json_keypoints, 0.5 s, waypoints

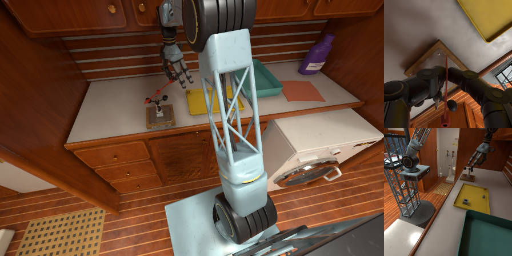R 766 39 1118, -7 3 -100, -80 -60 4, 0, tips 0 -12 175, 30 105 172, 0 6 176, -30 99 175. Base. Camera 13 179 1593, 60 -20 -77, -32 -95 0
{"arm": {"points": [775.3, 35.8, 1237.5, 774.3, 45.0, 1117.5, 758.3, 32.9, 1118.3], "thumb": [0.0, -12.4, 174.7], "index": [30.3, 105.3, 172.1], "middle": [0.0, 6.0, 175.8], "ring": [-30.3, 99.1, 174.9]}, "base": [0.0, 0.0, 0.000]}

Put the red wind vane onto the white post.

{"arm": {"points": [787.0, 44.9, 1225.1, 782.5, 57.3, 1105.4, 766.6, 45.2, 1106.4], "thumb": [0.0, 11.0, 162.3], "index": [30.3, 108.4, 169.9], "middle": [0.0, -25.7, 155.2], "ring": [-30.3, 99.5, 174.6]}, "base": [-0.1, 0.0, 0.000]}
